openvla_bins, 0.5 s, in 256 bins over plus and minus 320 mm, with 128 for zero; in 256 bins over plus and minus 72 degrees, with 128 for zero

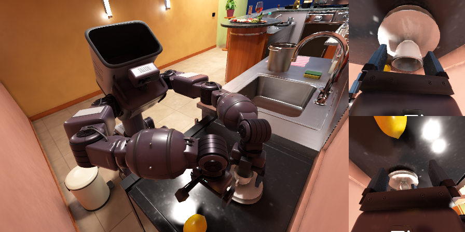R 111 223 493, 12 78 61, -71 -36 61, 94. L 231 200 554, -2 90 43, 86 24 -45, 85. Camera 570, -9 -81 -58

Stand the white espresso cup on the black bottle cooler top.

128 128 128 128 128 128 255 128 128 128 128 128 128 138
